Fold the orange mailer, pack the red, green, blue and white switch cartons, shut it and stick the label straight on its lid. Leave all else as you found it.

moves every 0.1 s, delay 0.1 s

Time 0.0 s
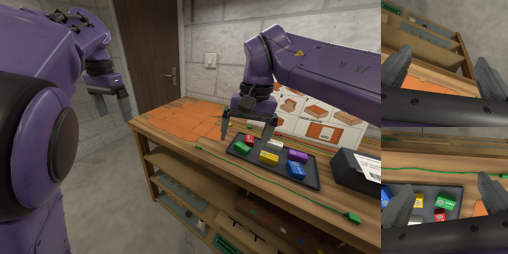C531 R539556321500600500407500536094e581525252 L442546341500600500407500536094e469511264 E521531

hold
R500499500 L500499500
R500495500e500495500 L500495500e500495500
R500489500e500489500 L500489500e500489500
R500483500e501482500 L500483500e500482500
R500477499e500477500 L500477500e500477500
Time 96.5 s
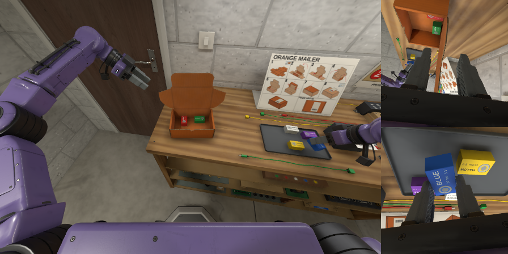C552 R638619327495591540401501486027e633594226 L454582374567574500499500600040e401555292 E500552

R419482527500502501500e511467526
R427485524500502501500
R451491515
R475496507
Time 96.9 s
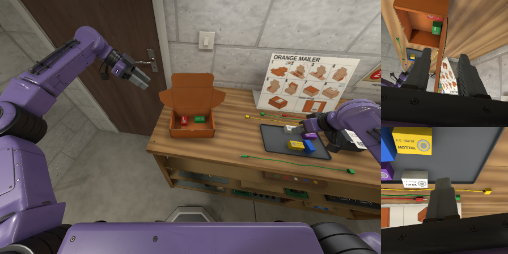C552 R615614335496591540401501489000e637584233 L454582374567574500499500600040e401555292 E500552

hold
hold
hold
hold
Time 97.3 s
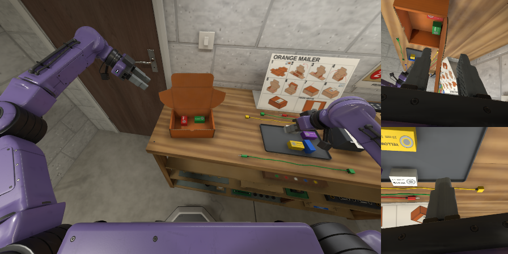C552 R613614336495591541401500489000e636583234 L454582374567574500499500600040e400555292 E500552

R509500497500519500500
R520501493500538500540
R528502490500552500540
R530501489500557500540
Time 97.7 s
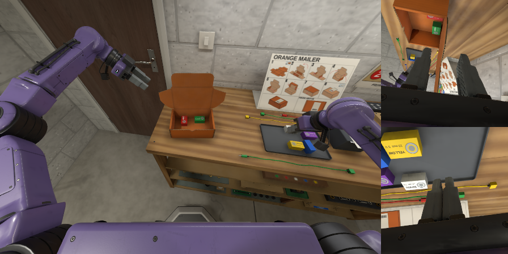C552 R618614334508591540402500520037e637583234 L454582374567574500499500600040e401555292 E500552

R530503488500559500540
R529503487500560499500
R529505486500560499500
R528506485500560499500
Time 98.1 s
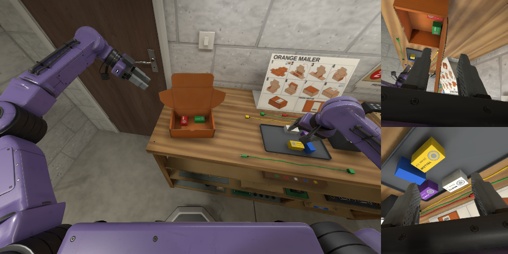C552 R628615330531592526436500577077e637578237 L454582374567574500499500600040e401555292 E500552

R527507485500560499500
R525507485500557499500
R518505489500541499500
hold
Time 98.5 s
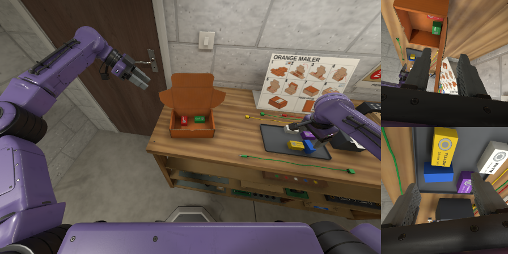C552 R636618325540591503493500600077e637572243 L454582374567574500499500600040e401555292 E500552

hold
R501500499501503500500
hold
hold
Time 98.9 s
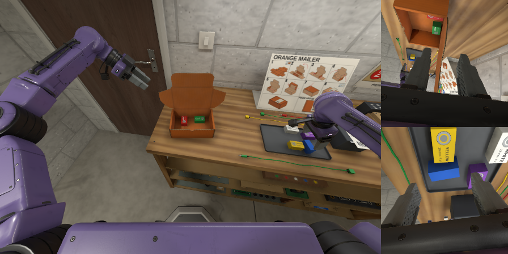C552 R637618325541591500501500600077e637571244 L454582374567574500499500600040e401555292 E500552

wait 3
R499500500
hold
hold
R505512500499499500500
R511525499499498500500
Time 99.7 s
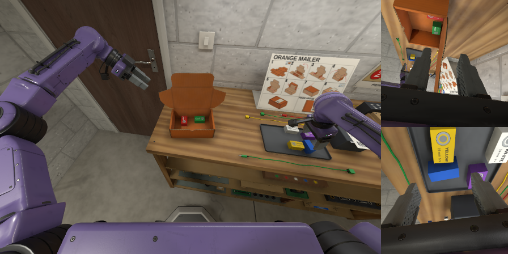C552 R637619325541591500501500600077e637571244 L454582374567574500499500600040e401555292 E500552

R516535499
R516535499
R512525499
hold
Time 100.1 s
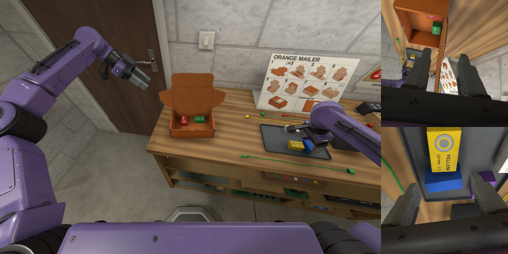C552 R641629324541591500499501600077e637573243 L454582374567574500499500600040e400555292 E500552

hold
R500501500
hold
R500500500500500500460
R500500500500500500460
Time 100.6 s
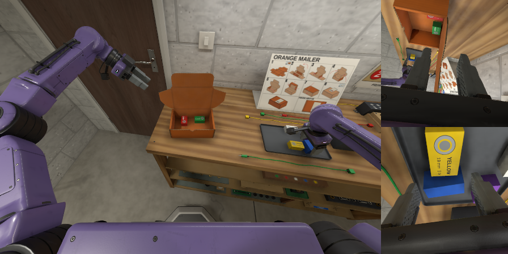C552 R642631324541591500499501600077e637573243 L454582374567574500499500600040e401555292 E500552

R500500500500500500460
R500500500500500500460
R500500500500500500490
R500500500500500500490
R500500500500500500490
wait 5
R498481500
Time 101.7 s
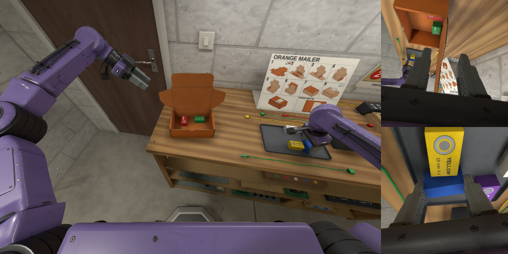C552 R642631324541591500499501600055e637573243 L454582374567574500499500600040e401555292 E500552

R493465501500498500500
R475458508501492500500
R454464515500486500500
R435472522500480500500
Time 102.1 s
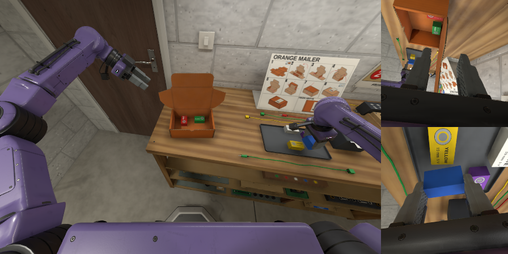C552 R636620327541591503492500600055e637571244 L454582374567574500499500600040e400555292 E500552

R424477525499476500500
R419480526500475500500
R417481526500474501500
R416483526500474501500
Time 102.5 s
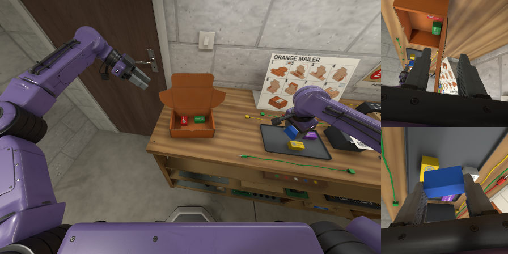C552 R611612335539591514466501594055e633560256 L454582374567574500499500600040e401555292 E500552

R415485527500473501500
R415488527500473501500e469470546
R414491528500473501500e466476546
R413493527500473501500e463481546
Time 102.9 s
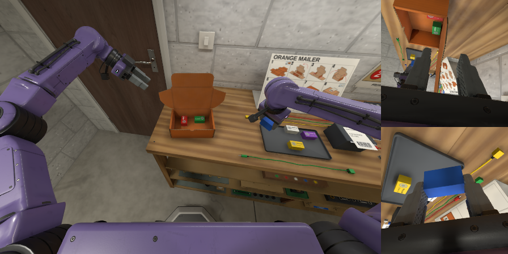C552 R584608343533591524440501580055e624548271 L454582374567574500499500600040e401555292 E500552

R413494527500472501500e459484545
R412494527500472501500e456489544
R412495526501472502500e453492541
R412497520501473502500e453496537
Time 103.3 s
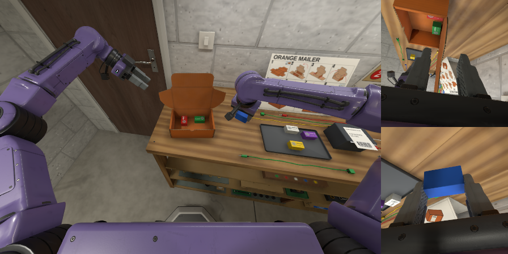C552 R556606352525591532419502558055e609544285 L454582374567574500499500600040e401555292 E500552

R413500513501474502500e454499533
R414502506501475501500e453502530
R415503502501475501500e452504527
R415503500500475501500e450507525
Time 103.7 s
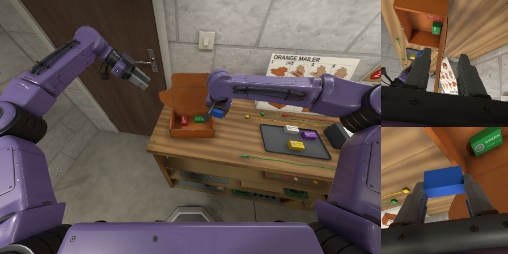C552 R528606355514591538406501533055e593543296 L454582374567574500499500600040e401555292 E500552

R415503500500475501500e449510523
R416505500500476501500e448512520
R422509499501478501500e450514517
R445521498501484501500e465518513
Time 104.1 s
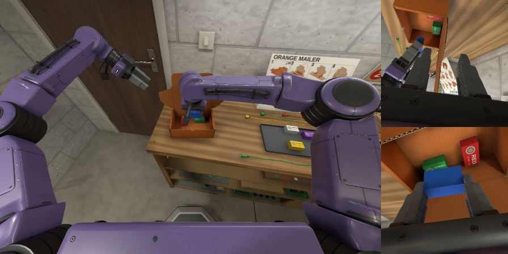C552 R501608355504592540400501507055e576547302 L454582374567574500499500600040e401555292 E500552

R469534496e481519509
R489544496e494521507
R498547497e498522506
R500545498e497522506
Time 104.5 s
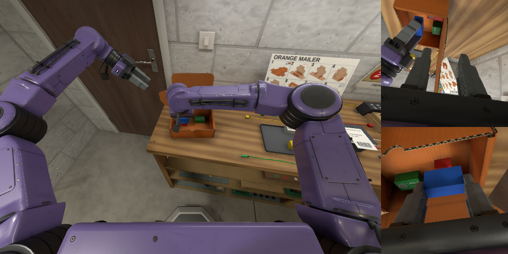C552 R493620354500591540400500499055e571553305 L454582374567574500499500600040e401555292 E500552

R500539499
R500527499
hold
hold
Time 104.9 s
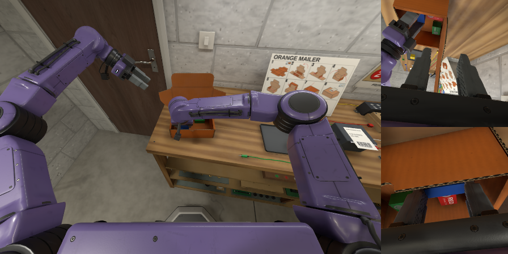C552 R493630353500591540400500499055e571558306 L454582374567574500499500600040e401555292 E500552

hold
hold
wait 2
R500496500500500500513
R500477500
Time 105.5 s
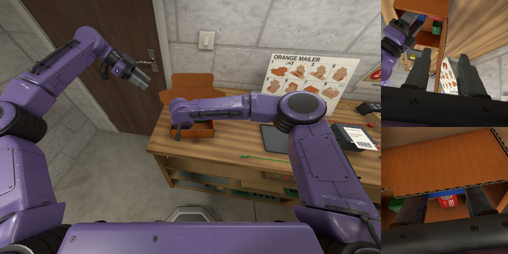C552 R493631353500591540400500499056e571558306 L454582374567574500499500600040e401555292 E500552

R502456500e506480495
R514447500e518477492
R531453499500501500500e531479489
R555468500500502500500e550484484
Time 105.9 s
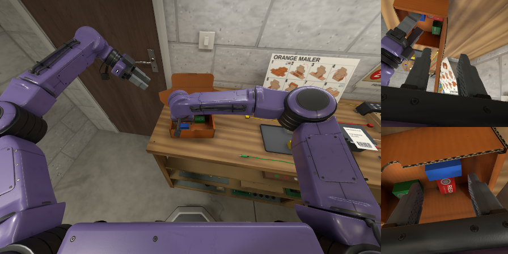C552 R496618353500591541400500499068e576551304 L454582374567574500499500600040e401555292 E500552

R574481501500503500500e564492479
R587490501499504500500e572500473
R592494500499504500500e573507467
R593496499499504500500e570510461
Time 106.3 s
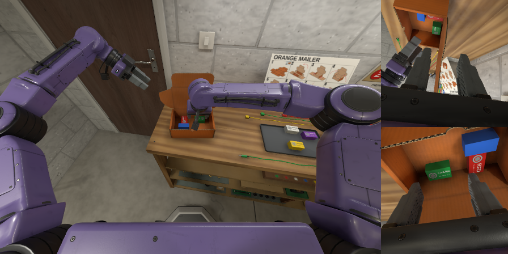C552 R518611354500591541400499502068e597550296 L454582374567574500499500600040e401555292 E500552

R593497499499504499500e566514456
R592500496499504499500e561516451
R593504494500504499500e556521447
R593506491500504499500e550524444
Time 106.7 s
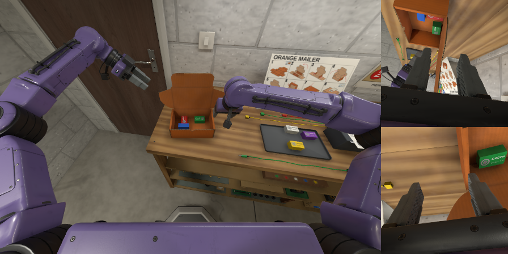C552 R548610354502591540400499506068e618555281 L454582374567574500499500600040e401555292 E500552

R593508490
R592508489499504500500
R592509490499504500500
R592510490499504499500
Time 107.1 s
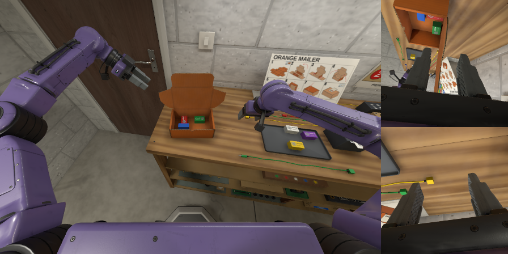C552 R578612351503591541400499509068e632563262 L454582374567574500499500600040e400555292 E500552

R593512490500504499500
R593513489500504499500
R592513489500504500500
R591513489500504500500
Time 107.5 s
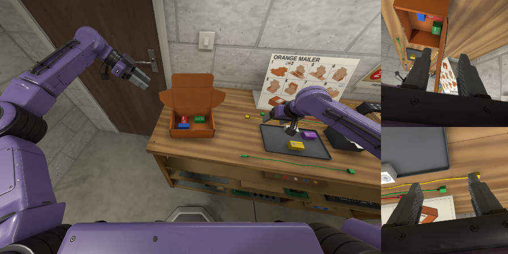C552 R608616348505591540401500513068e636570246 L454582374567574500499500600040e401555292 E500552

R586513490
R563509493499503499500
R535505496
R513502498500501499500
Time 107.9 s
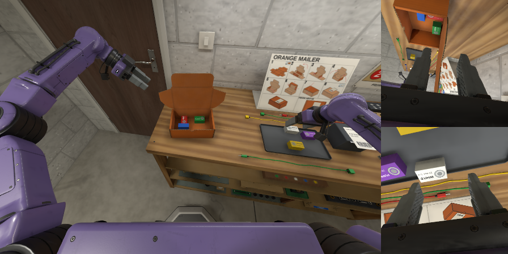C552 R633619346506592540401499517068e637573240 L454582374567574500499500600040e400555292 E500552

R503500499
hold
hold
R501513506
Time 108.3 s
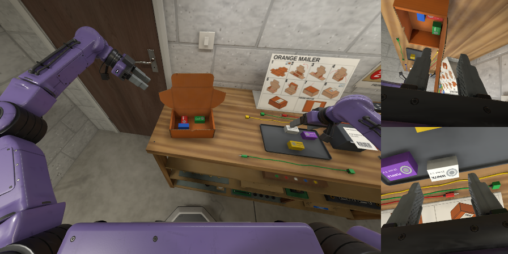C552 R635619345507591540401500517068e637573240 L454582374567574500499500600040e401555292 E500552

R502526511
R502535515
R502535515
R502525511
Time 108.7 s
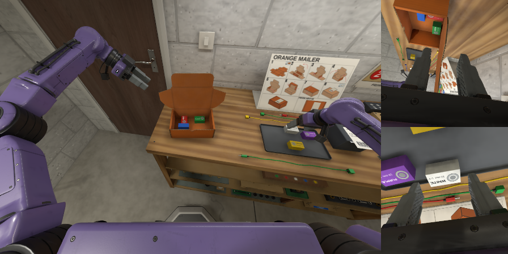C552 R635627349507592540401500517068e637572244 L454582374567574500499500600040e401555292 E500552

hold
hold
hold
hold
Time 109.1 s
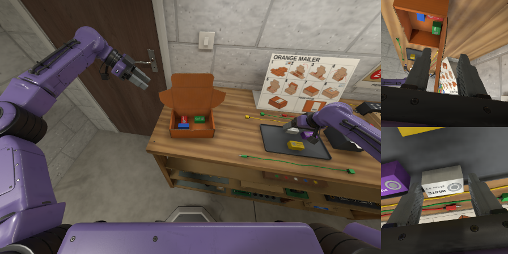C552 R636632351507591540401500517068e637572246 L454582374567574500499500600040e400555292 E500552

R499501500500500500460
R500500500500500500460
R500500500500500500460
R500500500500500500490
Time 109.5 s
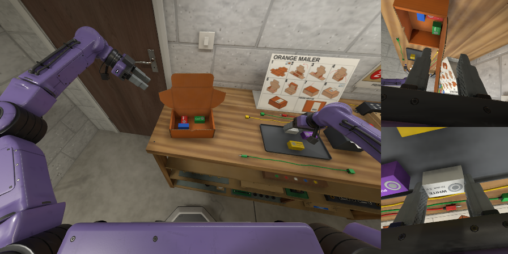C552 R636632351507591540401500517055e637572246 L454582374567574500499500600040e401555292 E500552

R500500500500500500490
R500500500500500500490
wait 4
R499482498
R495465498
R476458500500499500500
R454463503500498500500
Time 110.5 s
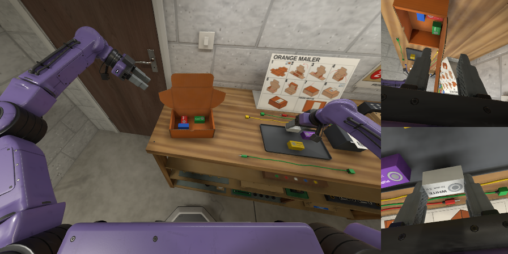C552 R634624350507591540401500517055e637571245 L454582374567574500499500600040e400555292 E500552

R434471506500497500500
R422476508500496500500
R417479509499496500500e493486532
R416480509499496500500
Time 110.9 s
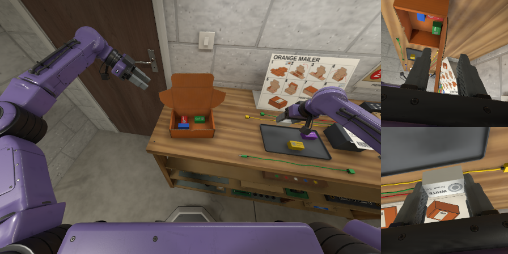C552 R611615353506591540401500513055e635567251 L454582374567574500499500600040e401555292 E500552

R415483508500496500500
R414485508500496501500
R413488508500496501500
R414491509500496501500e472477548
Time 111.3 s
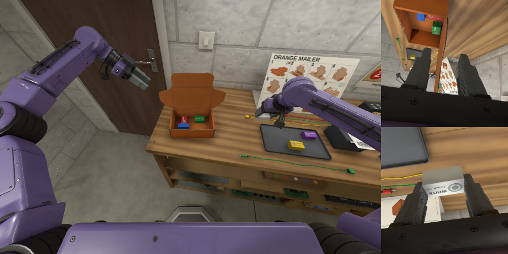C552 R583610355504592540400500509055e630560265 L454582374567574500499500600040e401555292 E500552

R413492509500496500500e466478550
R413493509500496500500e461481550
R413495507500496501500
R414497506501496501500
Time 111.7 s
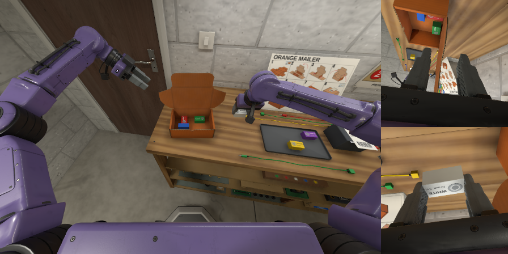C552 R555608358503592540400501505055e617553282 L454582374567574500499500600040e401555292 E500552

R415500504501496501500e448485541
R418502502501496501500e445489538
R421506500500496501500e444494534
R428511499e446498529
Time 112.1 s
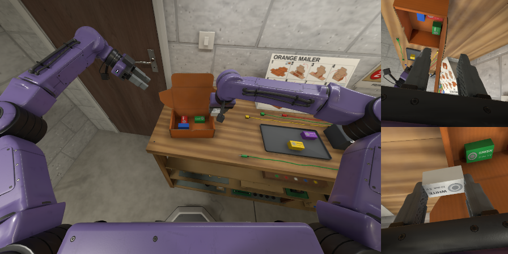C552 R528608359501592540400500501055e600549295 L454582374567574500499500600040e401555292 E500552

R449523498e461506521
R472535496501499500500e478513514
R490544496e492518509
R499546496e498521507
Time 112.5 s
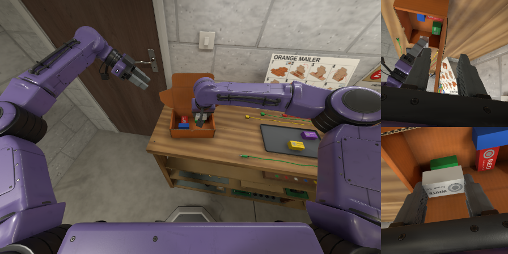C552 R515618358500592540400501500055e590552301 L454582374567574500499500600040e401555292 E500552

R501544498
R500539499
R500527499
hold
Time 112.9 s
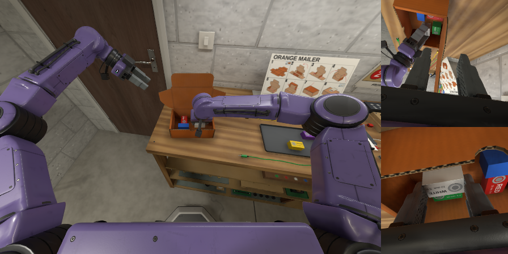C552 R515631357500592540400501499055e588557303 L454582374567574500499500600040e401555292 E500552

hold
hold
hold
hold
L501501500
